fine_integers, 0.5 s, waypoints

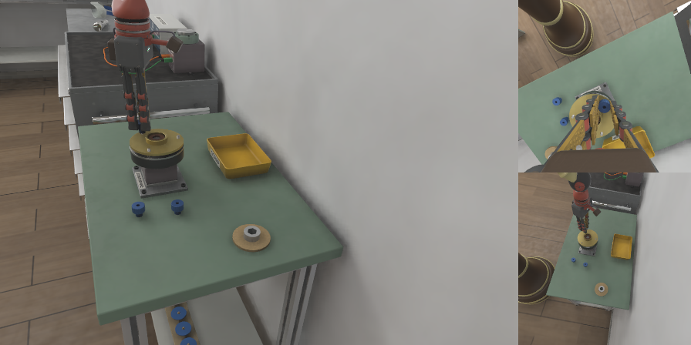R 598 281 140, 0 0 -100, 19 98 0, 22. Camera 662 -508 507, 22 81 -54, 97 -21 9
59820,28054,14015,2986,31267,-11,2195

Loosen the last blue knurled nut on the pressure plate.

59788,28035,14023,-3237,31256,-22,3312
